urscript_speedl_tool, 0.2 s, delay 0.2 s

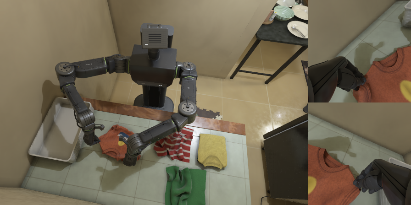R -295 960 252, 28 95 16, -44 28 -85, 0, tips 11 41 104, 18 39 104, 2 42 107, -10 38 102, -23 40 92. L -119 960 164, -6 95 32, 35 -28 90, 0, tips 12 -40 104, 18 -39 105, 3 -40 106, -11 -38 103, -24 -40 92. Base. Camera 1909, 2 89 46, 100 -2 0

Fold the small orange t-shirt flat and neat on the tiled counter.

speedl(in_tool([0.000, 0.000, 0.000, 0.00, 0.00, 0.00]), a=5) # right
rq_move(255) # right
set_thumb([0.000, 0.000, 0.000]) # right
set_index([0.000, 0.000, 0.000]) # right
set_middle([0.000, 0.000, 0.000]) # right
set_ring([0.000, 0.000, 0.000]) # right
set_little([0.000, 0.000, 0.000]) # right
speedl(in_tool([0.000, 0.000, 0.000, 0.00, 0.00, 0.00]), a=5) # left
rq_move(255) # left
set_thumb([0.000, 0.000, 0.000]) # left
set_index([0.000, 0.000, 0.000]) # left
set_middle([0.000, 0.000, 0.000]) # left
set_ring([0.000, 0.000, 0.000]) # left
set_little([0.000, 0.000, 0.000]) # left
set_base([0.000, 0.000, 0.00])
